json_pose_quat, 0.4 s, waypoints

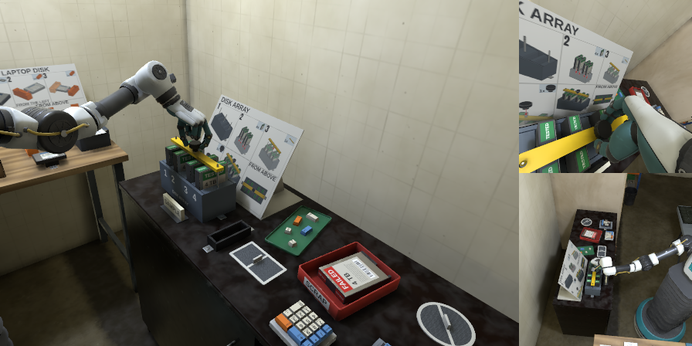R 645 -411 198, 0 0 -100, 23 -97 0, 36, tips 15 23 124, 24 74 125, 6 74 126, -9 40 59, -22 40 54. Base. Camera -210 -887 638, 84 26 -48, 32 -95 6
{"arm": {"position": [0.645, -0.411, 0.198], "rotation": [0.001, -0.993, -0.118, 0.000], "gripper": 0.036, "thumb": [0.015, 0.023, 0.124], "index": [0.024, 0.074, 0.125], "middle": [0.006, 0.074, 0.126], "ring": [-0.009, 0.040, 0.059], "little": [-0.022, 0.040, 0.054]}, "base": [0.000, 0.000, 0.000]}

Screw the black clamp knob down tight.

{"arm": {"position": [0.643, -0.413, 0.199], "rotation": [0.000, -0.883, -0.470, 0.000], "gripper": 0.040, "thumb": [0.015, 0.019, 0.124], "middle": [0.006, 0.075, 0.125], "ring": [-0.009, 0.040, 0.062], "little": [-0.022, 0.040, 0.056]}}
